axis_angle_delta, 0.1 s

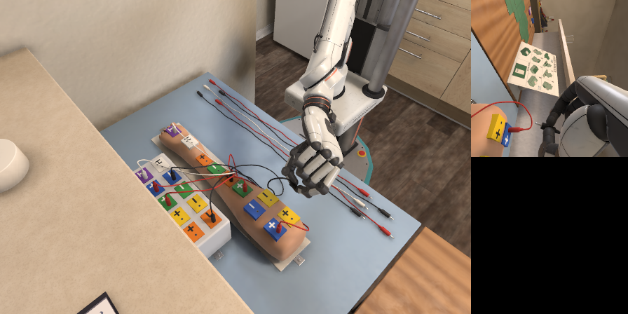R 663 332 224, 81 -1 -59, 22 94 28, 0, tips 24 52 154, 27 78 156, 9 64 89, -14 61 79, -31 60 71. Base. Camera 1013 553 860, -39 -48 -79, -74 67 -3

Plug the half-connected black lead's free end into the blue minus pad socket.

position: 3.2 -2.7 0.8; rotation: -0.66 -0.73 0.19 13.5; thumb: 0.3 1.7 -0.8; index: 0.3 -1.6 -0.9; middle: 0.0 0.0 0.0; ring: 0.0 0.0 -0.1; little: 0.1 -0.1 0.1
base: 0.0 0.0 0.0
